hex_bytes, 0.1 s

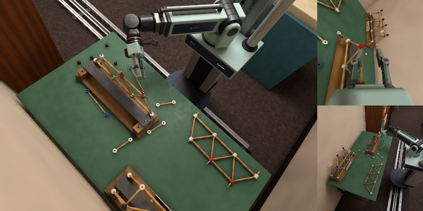R 17 773 456, 23 32 -92, -38 -84 -38, 34. Base. Camera 1012, 12 92 38, 99 -12 0

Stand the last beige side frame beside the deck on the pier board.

800800800800800800A4080A916800
